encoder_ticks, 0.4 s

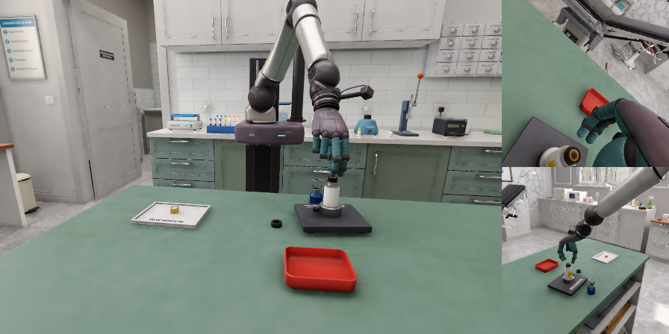R joints -40 38 -22 95 -1 14 24, 605 210 977, 0 0 -100, 100 5 0, 35, tips 15 21 124, 24 71 125, 7 72 125, -10 40 66, -21 39 59. Torso joints 718. Camera 1222 89 1131, -96 -11 -25, -11 99 1
1596,2482,1797,3130,2032,2207,2325,35,15,21,124,24,71,125,7,72,125,-10,40,66,-21,39,59,718

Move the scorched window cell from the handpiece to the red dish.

1595,2492,1797,3132,2034,2197,2328,31,15,24,124,24,71,125,6,70,125,-10,40,66,-21,39,59,718
